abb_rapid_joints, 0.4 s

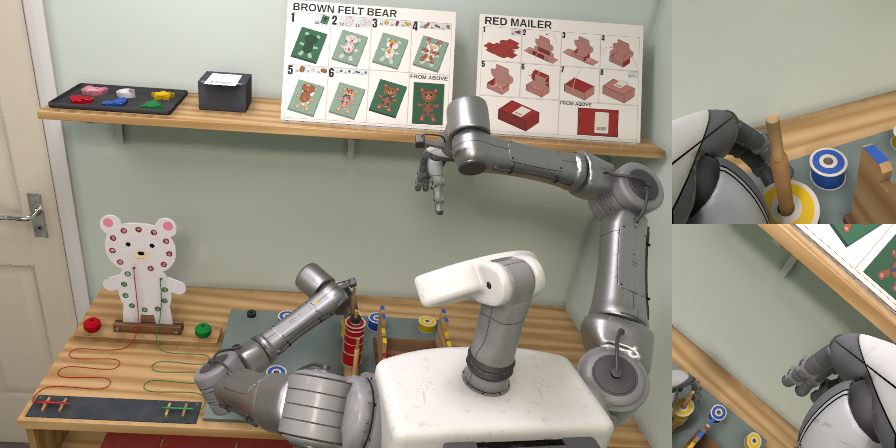R joints 116 52 -62 112 92 -100 86, 555 -37 562, 0 0 -100, 100 0 0, 104, tips 9 -10 133, 25 112 135, 7 113 135, -11 113 131. L joints 46 34 -42 96 45 -61 58, 732 72 114, -6 -46 -88, -99 12 0, 62, tips 12 -11 134, 26 -89 135, 7 -90 135, -11 -46 63. Torso joints 702. Base. Camera -537 326 1058, 88 -13 -46, -11 -99 7
T_ROB_R: MoveAbsJ [116.0,52.1,-61.8,111.9,91.8,-100.1,85.8], vmax, fine, tool0;
T_ROB_R: g_MoveTo 103.7;
T_ROB_R: Set_thumb [8.8,-10.0,133.1];
T_ROB_R: Set_index [24.9,112.2,134.9];
T_ROB_R: Set_middle [6.5,112.7,135.3];
T_ROB_R: Set_ring [-11.4,113.1,131.3];
T_ROB_L: MoveAbsJ [45.9,34.3,-42.3,96.3,45.0,-60.5,58.0], vmax, fine, tool0;
T_ROB_L: g_MoveTo 62.4;
T_ROB_L: Set_thumb [12.1,-10.8,133.7];
T_ROB_L: Set_index [26.0,-89.0,135.5];
T_ROB_L: Set_middle [7.1,-89.8,135.4];
T_ROB_L: Set_ring [-10.6,-45.6,63.3];
Set_torso [702.1];
Set_base [0.0,0.0,0.0];

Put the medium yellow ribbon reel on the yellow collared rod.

T_ROB_L: MoveAbsJ [47.4,35.2,-42.4,97.3,46.1,-61.6,59.0], vmax, fine, tool0;
T_ROB_L: g_MoveTo 63.9;
T_ROB_L: Set_thumb [11.6,-11.0,133.8];
T_ROB_L: Set_index [26.0,-91.0,135.4];
T_ROB_L: Set_middle [7.0,-90.3,135.4];
T_ROB_L: Set_ring [-10.7,-44.0,70.0];
Set_base [0.0,0.2,0.0];
